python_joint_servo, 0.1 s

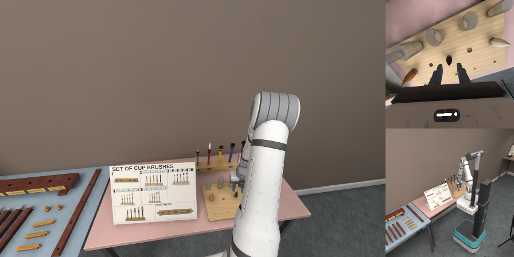R joints 31 35 124 0 21 -9, 426 -215 92, 0 0 -100, -38 -93 0, 35. Torso joints 549. Base. Camera 9 131 819, 81 -18 -56, -22 -98 0
arm.servo_j([0.533, 0.605, 2.171, 0.001, 0.372, -0.149])
arm.gripper.move(0.035)
torso.move(0.549)
base.move(0.000, 0.000, 0.000)

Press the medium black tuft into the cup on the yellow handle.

arm.servo_j([0.530, 0.689, 2.161, 0.001, 0.299, -0.146])
